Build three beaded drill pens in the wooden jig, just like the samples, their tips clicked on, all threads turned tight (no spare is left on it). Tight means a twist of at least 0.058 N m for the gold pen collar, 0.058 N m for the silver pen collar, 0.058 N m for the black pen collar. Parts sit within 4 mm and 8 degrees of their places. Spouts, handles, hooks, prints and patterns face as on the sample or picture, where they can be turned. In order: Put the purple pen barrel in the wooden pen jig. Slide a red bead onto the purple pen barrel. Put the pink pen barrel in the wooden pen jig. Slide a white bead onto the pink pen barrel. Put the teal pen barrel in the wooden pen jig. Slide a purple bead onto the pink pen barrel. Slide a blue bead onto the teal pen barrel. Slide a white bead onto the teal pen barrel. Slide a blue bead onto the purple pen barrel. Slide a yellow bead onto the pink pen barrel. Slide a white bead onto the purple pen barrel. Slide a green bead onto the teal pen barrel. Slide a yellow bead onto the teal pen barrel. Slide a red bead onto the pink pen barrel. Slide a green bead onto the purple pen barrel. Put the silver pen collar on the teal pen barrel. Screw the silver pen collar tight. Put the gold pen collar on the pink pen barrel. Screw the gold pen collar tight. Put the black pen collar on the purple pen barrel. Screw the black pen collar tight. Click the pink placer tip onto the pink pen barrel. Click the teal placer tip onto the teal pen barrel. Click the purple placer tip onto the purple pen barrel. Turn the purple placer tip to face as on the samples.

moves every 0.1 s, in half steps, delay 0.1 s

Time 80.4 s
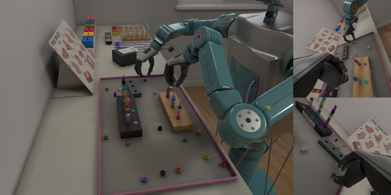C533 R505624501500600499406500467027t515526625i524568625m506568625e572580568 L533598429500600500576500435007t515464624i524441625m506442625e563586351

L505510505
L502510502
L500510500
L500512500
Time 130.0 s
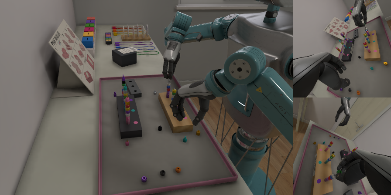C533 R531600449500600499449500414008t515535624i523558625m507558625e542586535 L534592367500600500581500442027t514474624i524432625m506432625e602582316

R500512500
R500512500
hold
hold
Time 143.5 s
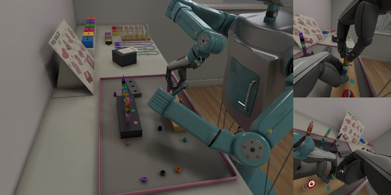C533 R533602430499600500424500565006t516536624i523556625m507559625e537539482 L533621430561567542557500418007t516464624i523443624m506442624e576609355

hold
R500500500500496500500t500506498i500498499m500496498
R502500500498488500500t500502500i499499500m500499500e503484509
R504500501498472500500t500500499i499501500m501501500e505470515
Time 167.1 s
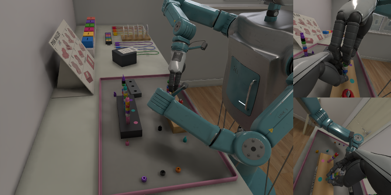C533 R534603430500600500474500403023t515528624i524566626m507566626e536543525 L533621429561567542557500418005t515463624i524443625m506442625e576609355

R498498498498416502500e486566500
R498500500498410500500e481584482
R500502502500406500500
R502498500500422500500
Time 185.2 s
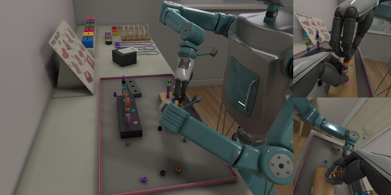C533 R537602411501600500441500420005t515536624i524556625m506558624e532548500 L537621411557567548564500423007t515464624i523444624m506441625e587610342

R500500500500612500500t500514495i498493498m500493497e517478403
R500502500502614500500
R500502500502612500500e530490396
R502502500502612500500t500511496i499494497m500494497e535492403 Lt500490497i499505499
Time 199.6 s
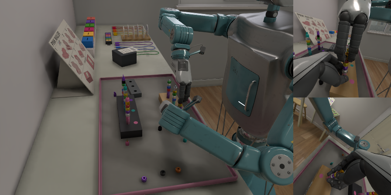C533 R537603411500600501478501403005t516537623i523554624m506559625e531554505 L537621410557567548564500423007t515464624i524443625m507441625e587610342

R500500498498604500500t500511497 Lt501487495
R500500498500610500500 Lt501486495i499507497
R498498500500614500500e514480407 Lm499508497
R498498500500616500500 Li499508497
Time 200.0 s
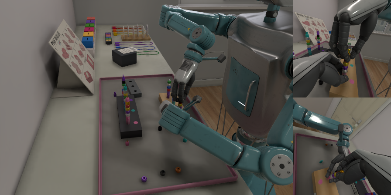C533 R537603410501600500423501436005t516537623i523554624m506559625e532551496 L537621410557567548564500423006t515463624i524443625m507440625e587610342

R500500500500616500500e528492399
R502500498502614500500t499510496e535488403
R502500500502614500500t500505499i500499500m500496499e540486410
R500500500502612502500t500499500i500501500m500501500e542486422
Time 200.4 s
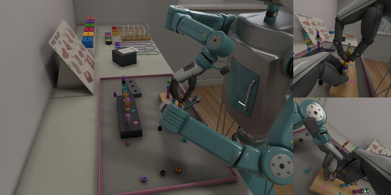C533 R537603410501600500401501513005t516537624i523555624m506559625e537549475 L537621410557567548564500423006t515463624i524443625m506440625e587610342

R500500500500548502500t500499500i500501500e522480467
R500500500500460500500t500499500i500502500m500502500
R500500502500404500500t500498500i500502500m500502500
R500500502500386500500t500496500i500504500m500504500
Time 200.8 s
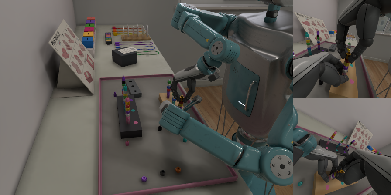C533 R537603410501600500406500535009t516535624i523557624m506562625e540544472 L537621410557567548564500423006t515463624i524443625m506441625e587610342

R500500500500384500500t499494500i500507501m500504500
R500500500498386500500t499495500i500508501
R502500500498386498500i500506501
R502500500500386498500i500502500e483516597
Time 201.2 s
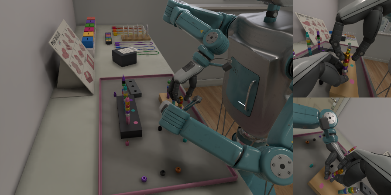C533 R537603410500600500407500464020t516530624i523564625m506565625e534544487 L537621410557567548564500423006t515463624i524444625m506441625e587610342

R500498500498390500500t500499500
R498498500498398500500
R498500500498404500500
R498500500498410498500
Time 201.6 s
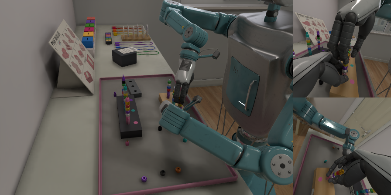C533 R538603411500600501467501406022t515528624i523566625m506566625e532550505 L537621410557567548564500423006t515463624i524444625m506441625e587610342

R498500500498412500500m500499500
R498498498498408500500t500504500i500495500m500495500e494566477
R500500498500400500500i500491500
R500502500500418500500i500496500m500495500
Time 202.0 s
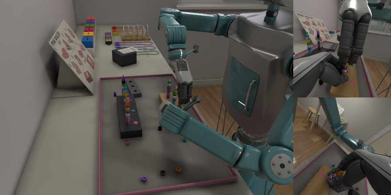C533 R537603410501600500531500405018t515530624i523563625m506563625e531562502 L537621410557567548564500423006t515463624i524444625m506441625e587610342

R502500500498456500500t500503500i500496500m500495500
R502500500500510502500t499503500i500497500
R500500500502560502500t499501500
R498500502502590500500t500504499i500500499m500498499
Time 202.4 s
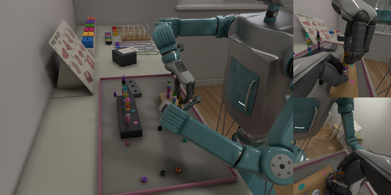C533 R537603410500600500547500412011t515533624i523557625m506559626e531562502 L537621410557567548564500423006t515463624i524444625m506441625e587610342

R500500502500596500500t501510497i499498499m500495497
R500500500498594500500t502514495i499496498m500492496
R502500498498594500500t501512496e503468494
R500498500500598500500t500511496i500496499m499490496
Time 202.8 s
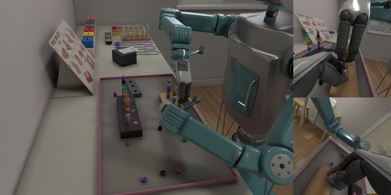C533 R537603410500600501490501401006t517536623i523555624m506559625e531555506 L537621410557567548564500423006t515463624i524444625m506441625e587610342

R500498500500604500500t498510497
R500500498498610500500
R500500498500614500500t498510497m500490496e514478407
R500498498500614500500
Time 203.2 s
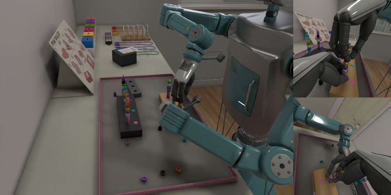C533 R537603410501600500419500441003t518537623i523553624m505558625e533549492 L537621410557567548564500423006t515463624i524444625m506441625e587610342

R500498500502614500500
R500500500502616500500t497511496m500489495e532502400
R502500500502616500500e538490407
R502500500502614500500e543486416
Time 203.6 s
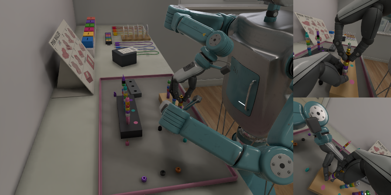C533 R537603410501600500402501519003t518537623i523553624m506558626e539548472 L537621410557567548564500423006t515463624i524444625m506441625e587610342

R502498500500590500500
R502498500500546500500
hold
Rt496511496
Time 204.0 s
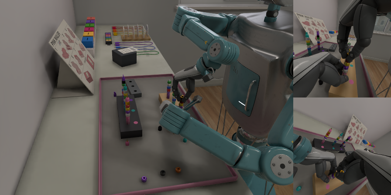C533 R537603410500600500424500565003t518537623i523553624m506558626e543548464 L537621410557567548564500423006t515463624i524444625m506441625e587610342

hold
R500500500500498500500t496508497m500492496
R498500498500488500500t499503499i500499500m500497499
R498500498500472500500t500499500i500501500m500501500
R498498498500440500500t500499500i500502500m500501500e483480538
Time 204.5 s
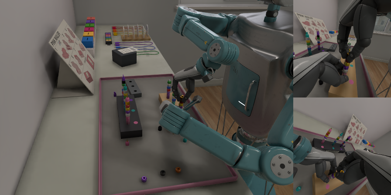C533 R537603410500600500420500560005t518536623i523553624m506559626e542548465 L537621410557567548564500423006t515463624i524444625m506441625e587610342

R498498500500410500500t500498500i500502500m500502500
R500500500500394500500t500498500i500503500m500502500
R502500500498392500500t499494500i500507500m500507499
R502500500498390500500t498493500i500508501m500505499e464520599
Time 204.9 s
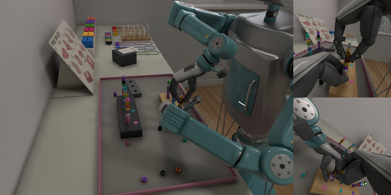C533 R537603410500600500401500510009t518534624i523556624m506561626e538545475 L536621410557567548564500423006t515463624i524444625m506441625e587610342

R500500502500390500500t498495501
R498500502500390500500t498498501i500504501
R498500500500392498500
R500500500500398498500t499500500e494518568
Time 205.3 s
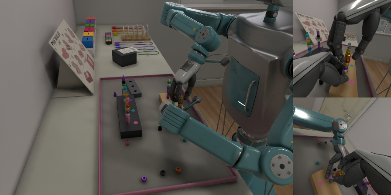C533 R537603410500600501430500429022t516528624i523564625m506566625e532550499 L536621410557567548564500423006t515463624i524444625m506441625e587610342

R498500500498402498500 Lm500509496
R498500500498406500500i500501500
R498502500498408500500
R498500500500406500500t500505500i500497500m500496500e495556483
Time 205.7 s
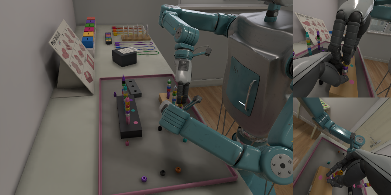C533 R537603410500600500492500400023t516528624i523565625m506566625e531555506 L537621410557567548564500423006t515463624i524444625m507441625e587610342

R500500500500400500500i500495500m500495500e497566457
R500500500500408500500t500505500i500496500m500495500
R502500500498444500500t500504500i500496500m500495500
R502500500500492500500t500504500i500496500m500495500
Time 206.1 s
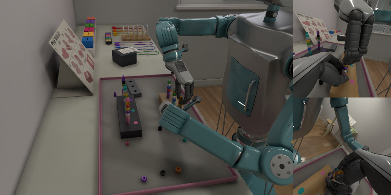C533 R537603410501600500554500416013t516533624i523561625m506561625e531565498 L536621410557567548564500423006t515464624i524444625m507441625e587610342

R500502500502546502500t500501500i501500500m500499500
R498502500502584502500t500506497i500499499m500498498
R500500500500598500500t501512495i499497498m500496497
R502498500498596500500t501515495i499495498m499493497
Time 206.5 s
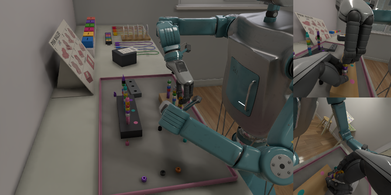C533 R537603410500600501519501402009t516535624i524559624m507560625e531560505 L537621410557567548564500423006t515464624i524444625m507441625e587610342

R502498500498596500500t500512496e502468500
R500498500500598500500m499492497
R500500498500602500500m500491496
R500500498500608500500t500510497
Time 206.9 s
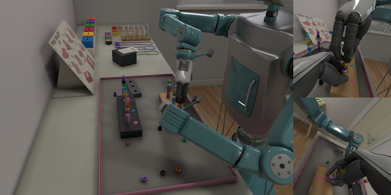C533 R537603410500600501452501412005t516538623i523556624m506560625e531554501 L537621410557567548564500423006t515464624i524444625m507441625e587610342

R498498498498614500500
R498498500498616500500e519482400
R500498500500616500500e526482399
R500500500502614500500e536474397
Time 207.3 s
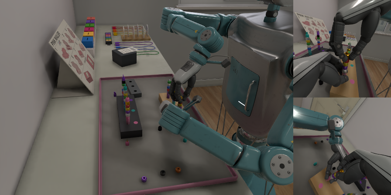C533 R537603410501600500407501464005t516538623i523556624m506560625e533552487 L537621410557567548564500423006t515464624i524444625m507441625e587610342

R500500500502614500500t500507498m500494498e541476406
R500498500502614500500t500501500i500499500m500499500e545474415
R502498500500580502500t500499500i500501500m500501500
R500500500500496502500t500499500i500502500m500501500e504482501
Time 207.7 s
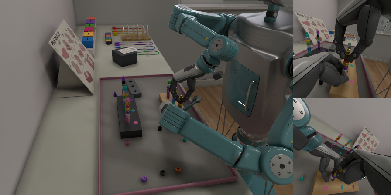C533 R537603410501600500410501545006t516537624i523556624m507560626e541547468 L537621410557567548564500423006t515464624i524444625m507441625e587610342

R500500500500422500500t500499499i500503500m500502499e477484553
R500500502500390500500t500498499i500503500m500502499
R500500500498386500500t500496500i500505500m500504500
R500500500498386498500i500503500
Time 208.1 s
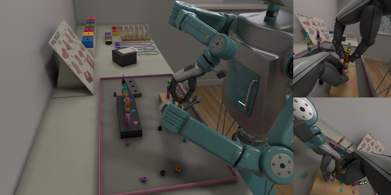C533 R537603410500600500401500513011t516535623i523559624m507563625e538544475 L537621410557567548564500423006t515464624i524444625m507441625e587610342

R500500500500386498500t500496500
R500500500500386500500t499497500i500502501e478518602
R500500500498388500500t499497501
R500498502498396500500i500503501
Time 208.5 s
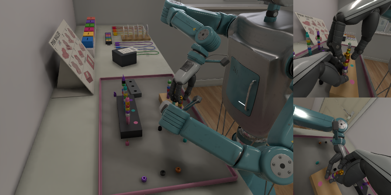C533 R537603410500600501430501429019t516530623i523563624m507566625e532548499 L537621410557567548564500423006t515464624i524444625m507441625e587610342

R500498500498402498500
R500500500498408498500t500499500
R498500500498410500500
R498500500500410500500t500505500i500497501m500495500
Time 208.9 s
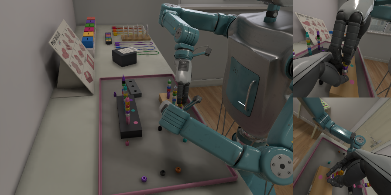C533 R537603410500600501484501401022t515528624i523565625m507566625e531552506 L537621410557567548564500423006t515464624i524444625m507441625e587610342

R498500498500404500500i500492500e497562461
R500500498498406500500t500505500i500495500m500495500
R502500500498440500500t500505500i500495500m500495500
R502500500500486502500t500503499i500500499m500499499
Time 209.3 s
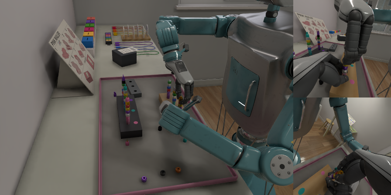C533 R537603410501600500553499415012t516532625i524559625m507560625e531564498 L536621409557567548564500423006t515464624i524445625m507441625e587610342

R500500500502542502500t500507497i500498498m500498498
R498500500502582500500t501512495i499496498m499496497
R500500502500596500500t501512496i499496499m499495498
R502498500498594500500i499496499m499493497
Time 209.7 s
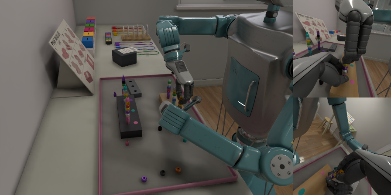C533 R537603410500600501530501404007t516536623i523557624m506560624e531561503 L536621409557567548564500423006t515464624i524445625m507441625e587610342

R502498500498594500500
R500500500500596500500t500510497
R500500498500600500500i500497499m500492497
R500498498500608500500
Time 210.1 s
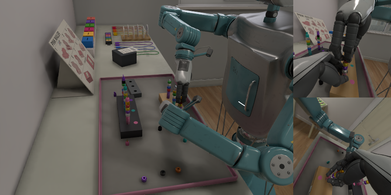C533 R537603410500600501463501407005t516537623i523556624m506560624e531553504 L537621410557567548564500423006t515464624i524445625m507441625e587610342

R498498498500612500500
R498500500500614500500t501511497
R500500500500616500500
R500498500500616502500e530500400 Lt502486496i498506498
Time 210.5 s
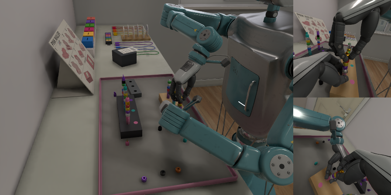C533 R537603410501600500405501470005t515537623i523555623m506560625e534549483 L537621410557567548564500423006t515464624i524444625m507441625e587610342

R502500500502616500500t502510497i499497500e539486403
R500500500502614500500t503511496i499497499m500490496e544482412
R500500500500604502500
R502500500500564502500e524502457
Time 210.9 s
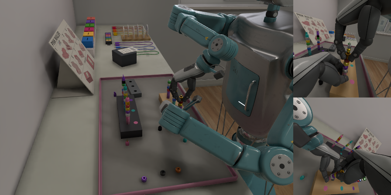C533 R537603410501600500413500549005t514537624i523554624m507560625e542548466 L537621410557567548564500423006t515463624i524443626m507441625e587610342

Rt503508498i500499500m499491497
Lm498510495
R500498500500500500500t504510497i500498500m499490496
Rt504512496i499497499m499490495
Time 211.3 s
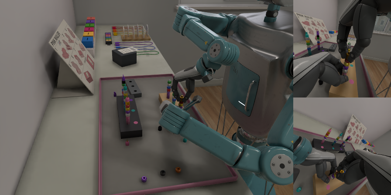C533 R537603410500600500424500565006t514536624i523554624m507560626e543548464 L537621410557567548564500423006t514463624i524443625m507441625e587610342

hold
R500500500500494500500t502506498i500499499m499495498 Lt504481493i498510496m500512494
R500500500500482500500t500499500i500501500m500500501 Lt504480492i498511495m500513493
R500500502500456500500t500499500i500502500m500501500
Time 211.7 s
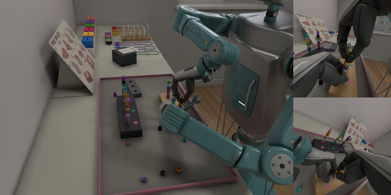C533 R537603410500600500423500564005t514536624i523553624m507560625e543548464 L537621410557567548564500423006t514463624i524444625m506441625e587610342

R500500500500422498500t500499500i500502501m500502500 Lt504479492
R500500502500402498500t500498500i500503501m500502500
R500500502498396500500t500497500i500504500m500504500e469482582
R500500500498394500500t501494500i501509500m500504499
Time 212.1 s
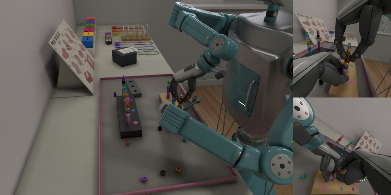C533 R537603410500600501402500520010t514534624i523556624m507562626e539545473 L537621410557567548564500423005t517463624i524444625m507442624e587610342

R502500500500394500500i501510501
R502500500500394500500i501506501m500501500 Lt501478491m498511495
R500500500500394498500t501498500i500502501e482520592
R498500500498396498500
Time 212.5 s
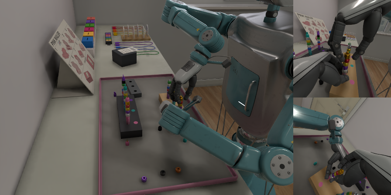C533 R537603410500600501421500439022t514529624i524565625m507566625e533546496 L536621410557567548564500423005t517464624i524445624m506443624e587610342

R498500500498398498500e495516564
R498500500498402500500
R498498500498406500500 Lt500479491i497509497m500510496
R498500500500408500500
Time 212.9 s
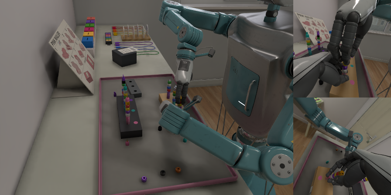C533 R537603410500600501481501402023t515528624i524565625m507566626e532551506 L537621410557567548564501423005t517463624i524445624m505443624e587610342

R498500500500406500500e494566479
R500502500500406500500
R502502500498426500500
R502500498498454500500
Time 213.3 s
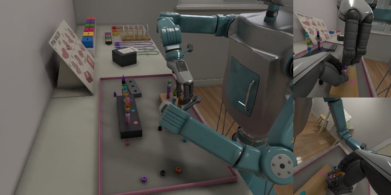C533 R537603410500600500545500411023t515528624i524565625m507566626e531562500 L537621410557567548564500423005t516463624i523444625m505442624e587610342

R500500500500480500500
hold
Lt499479492i499510496
hold
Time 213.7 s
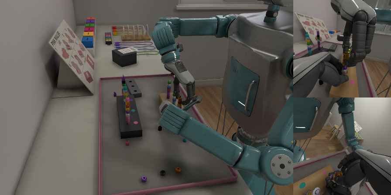C533 R537603410501600500557499418023t515528624i524565625m507566626e531563498 L537621410557567548564500423005t516463624i523444625m505442624e587610342

hold
R496500501t500504500i500495500m500494500
R491500503
Rt500504501i500495500m500494500
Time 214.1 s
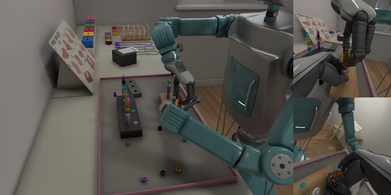C533 R537603410501600500557500418018t515530624i524563626m507563626e531563498 L537621410557567548564500423005t515464624i524445625m505442624e587610342

R498500502t500503501i500495500m500494500
Rt500504500i500495500
R500500500500502500500t500504499i500498499m500498499
R504500499500514500500t500506498i499498499m499497498
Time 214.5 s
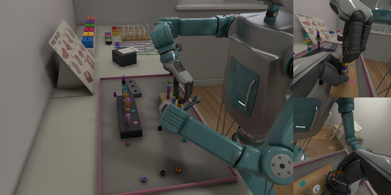C533 R536603410501600500557499418010t515533625i524558626m507558626e531563498 L537621410557567548564500423005t515463624i524445625m505442624e587610342

R509500497500530500500t501510497i499497499m499494497
R506500499502556502500i499497499
R502500498502580500500e501452539
R500498500500590500500t501510497i499497499
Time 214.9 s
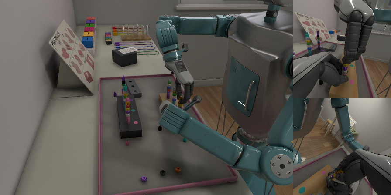C533 R537603410500600500537500407007t515535624i523556625m506558626e531561502 L537621410557567548564500423005t515464624i524446625m505442624e587610342

R502498500498592500500t502512496i499496498m500493496e504456515
R502500500498594500500t504514495m500491496
R500500500498596500500t505515495i499495498m499490495
R500498500500600500500t506515495m499489495
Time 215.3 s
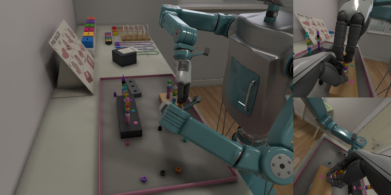C533 R537603410500600500465500406005t512536623i523555624m507559626e532550504 L537621410557567548564500423005t513463624i524445625m505441625e587610342

R500498498500606498500t507515495
R498498498500610500500
R498498500500612500500e521482400
R500498500502606500500
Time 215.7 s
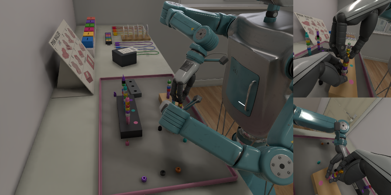C533 R537603410501600500415500447005t512536623i523554624m506559626e533548492 L537621410557567548564500423005t512462624i524445625m505440625e587610342

R502498502502580500500
R500500500500468500500t508516495i499495499m499486494 L500500500500500500500t505481492m500514493
hold
hold
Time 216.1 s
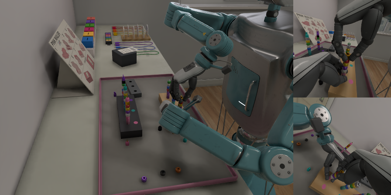C533 R537603409501600500402500481004t514537624i523553624m507560626e535547483 L537621409557567547564500423005t511462623i524445625m505439626e587610342

hold
Rt503516494i499495497m499486493
Lt505481493
hold
